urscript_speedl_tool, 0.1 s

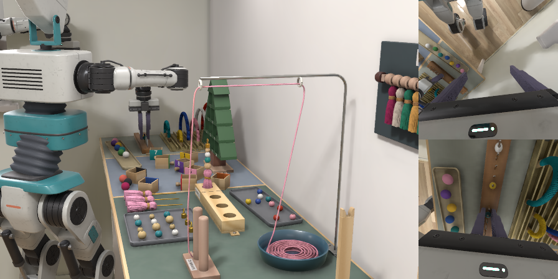R -284 506 2160, 0 100 0, 97 0 25, 17. L -627 259 2208, 0 100 0, -94 0 35, 128. Base. Camera 548, 0 23 97, 100 0 0

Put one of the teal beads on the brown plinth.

speedl(in_tool([-0.002, 0.001, 0.044, 0.00, 0.00, 0.00]), a=5) # right
rq_move(201) # right
speedl(in_tool([0.000, 0.000, 0.000, 0.00, 0.00, 0.00]), a=5) # left
rq_move(0) # left
set_base([0.000, 0.000, 0.00])
